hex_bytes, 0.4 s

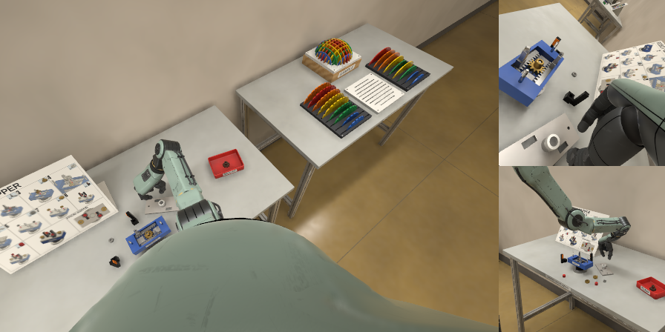R -391 899 427, -7 99 10, -85 0 -52, 16, tips 19 32 149, 20 80 150, 8 52 89, -14 48 80. Base. Camera 988, 0 85 53, 100 0 0

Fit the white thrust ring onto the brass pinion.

8027F481F7FB7E480EDBF800800800800800800800800800800800800800800800
